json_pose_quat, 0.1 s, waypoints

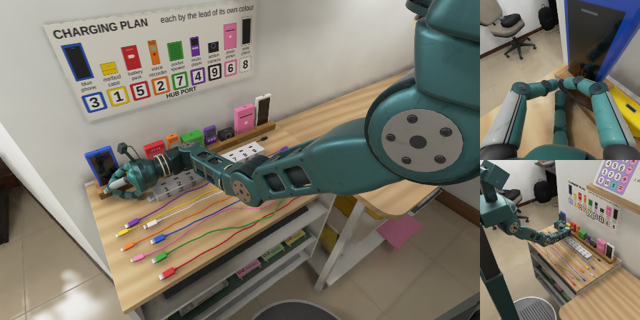R 616 310 39, 46 75 -48, 51 -67 -55, 12, tips 0 -12 150, 14 8 151, -14 8 151. Base. Camera 10 283 592, 61 -42 -67, -55 -83 1
{"arm": {"position": [0.616, 0.310, 0.039], "rotation": [0.380, -0.848, -0.148, -0.337], "gripper": 0.012, "thumb": [0.000, -0.012, 0.150], "index": [0.014, 0.008, 0.151], "middle": [-0.014, 0.008, 0.151]}, "base": [0.000, 0.000, 0.000]}

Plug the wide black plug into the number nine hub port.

{"arm": {"position": [0.619, 0.310, 0.036], "rotation": [0.379, -0.850, -0.152, -0.332], "gripper": 0.000, "thumb": [0.000, -0.013, 0.150], "index": [0.008, 0.005, 0.148], "middle": [-0.008, 0.004, 0.148]}}
